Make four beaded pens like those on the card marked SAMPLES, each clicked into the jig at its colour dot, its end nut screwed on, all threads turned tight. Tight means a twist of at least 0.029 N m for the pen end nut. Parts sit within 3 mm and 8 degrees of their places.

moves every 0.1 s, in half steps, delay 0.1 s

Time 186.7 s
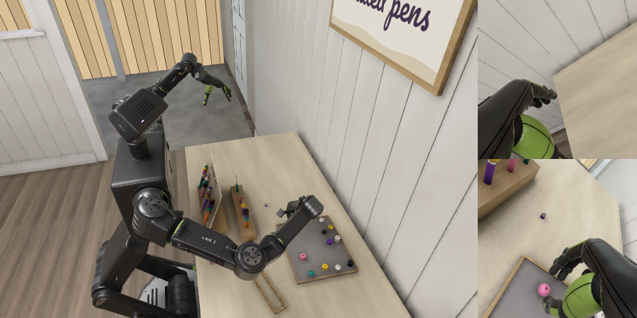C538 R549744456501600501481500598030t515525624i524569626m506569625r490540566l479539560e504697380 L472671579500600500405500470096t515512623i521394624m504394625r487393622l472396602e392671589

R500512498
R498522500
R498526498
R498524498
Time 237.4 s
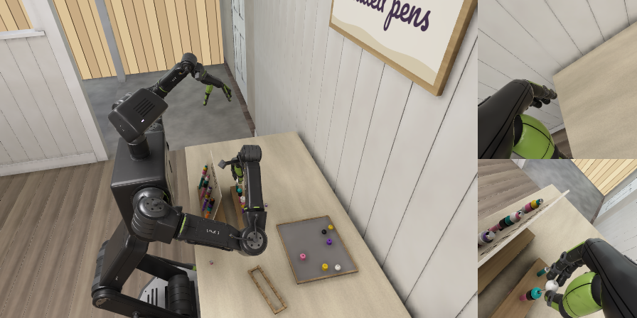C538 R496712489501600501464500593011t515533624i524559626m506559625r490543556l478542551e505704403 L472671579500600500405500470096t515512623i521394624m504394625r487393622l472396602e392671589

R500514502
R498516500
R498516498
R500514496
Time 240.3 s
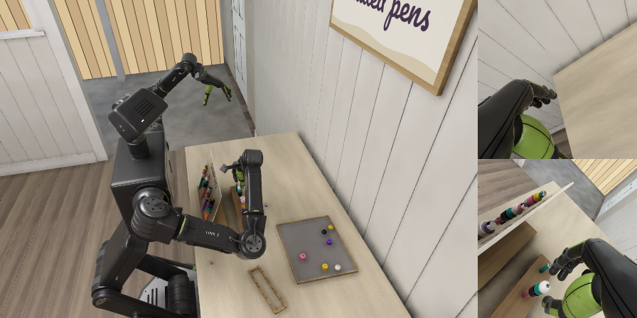C538 R497716488501600501464500593030t516525624i524569626m506569626r490540565l478539558e504707402 L472671579500600500405500470096t515512623i521394624m504394625r487393622l472396602e392671589

R560492441500516500500l501500501
R571500430500524500500
R576504425500530500500
R576508427500534500500
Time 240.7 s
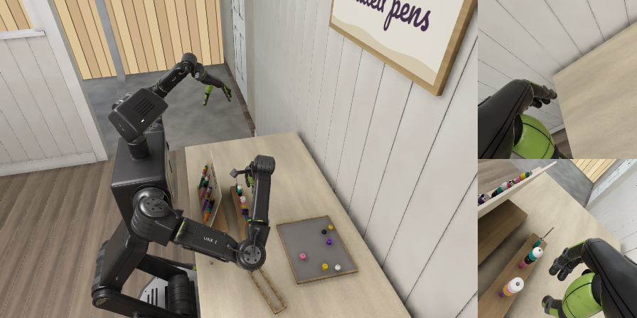C538 R511715475501600501478499597030t516525624i524569626m506569626r490540566l479539559e504705391 L472671579500600500405500470096t515512623i521394624m504394625r487393622l472396602e392671589

R576510429498534500500e482504448
R576512427498534500500
R574514427500534498500
R576512425500534498500
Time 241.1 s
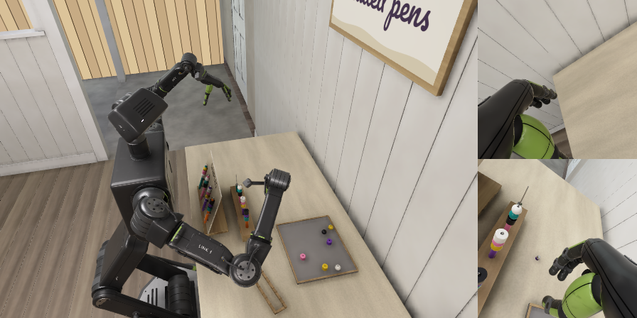C538 R528718460500600500503500600030t516525624i524569626m506569626r490540566l479539559e500705379 L472671579500600500405500470096t515512623i521394624m504394625r487393622l472396602e392671589

R576512427500532500500
R576516427500532500500
R576518427500534498500
R574518427500534498500
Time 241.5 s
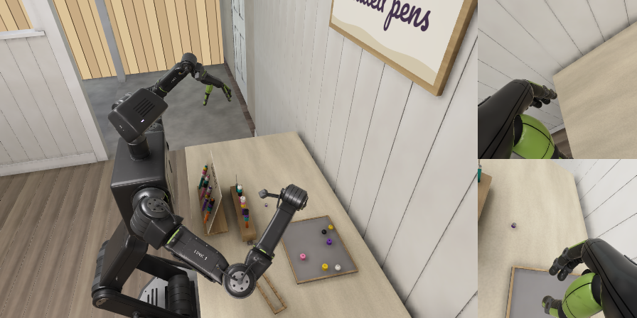C538 R546721445500600501528499596030t516525624i524569626m506569626r490540566l479539559e497704370 L472671579500600500405500470096t515512623i521394624m504394625r487393622l472396602e392671589

R572518429500534500500
R574520427498534500500
R574524429500534498500
R572528429500534498500
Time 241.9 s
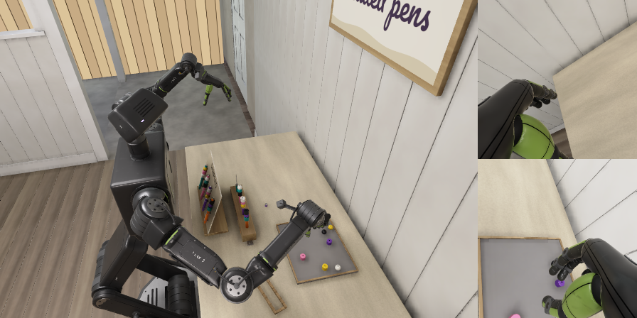C538 R562726430500600500551500586030t516525624i524569626m506569626r490540566l479539559e495703367 L472671579500600500405500470096t515512623i521394624m504394625r487393622l472396602e392671589

R571534432500534498500
R569540434500532498500
R558548443500526498500
R543550457498518498500
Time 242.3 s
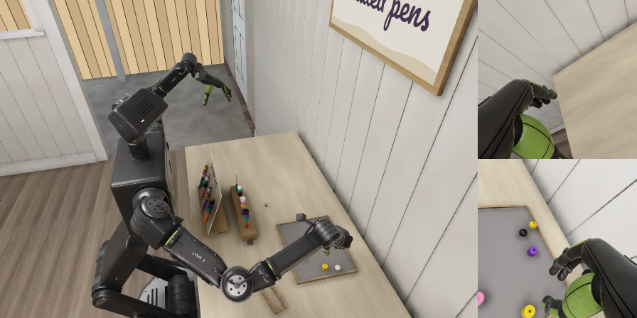C538 R578734415500600501571499571030t516525624i524569626m506569626r490540566l479539559e495703367 L472671579500600500405500470096t515512623i521394624m504394625r487393622l472396602e392671589

R529546473498510498500
R513534486500504498500
R502520498
hold
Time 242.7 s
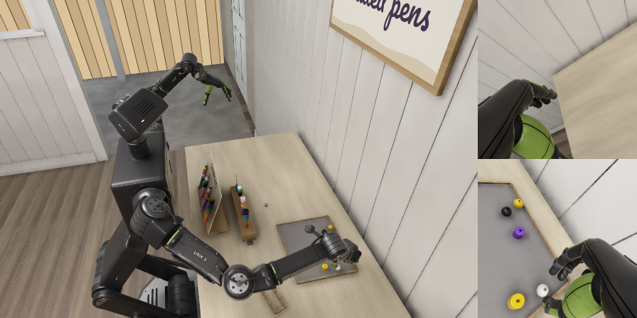C538 R584743410500600501575499566030t516525624i524569626m506569626r490540566l479539559e496705370 L472671579500600500405500470096t515512623i521394624m504394625r487393622l472396602e392671589

R498500500
hold
hold
R500504498
R498512496
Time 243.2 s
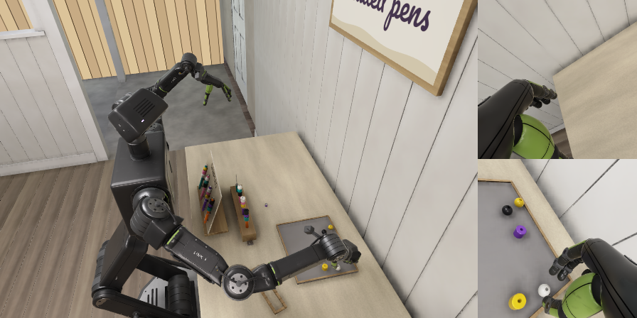C538 R584744411501600500575499566030t516525624i524569626m506569626r490540566l479539559e496705370 L472671579500600500405500470096t515512623i521394624m504394625r487393622l472396602e392671589

R498522498
R498526498
R498522498
R498516498
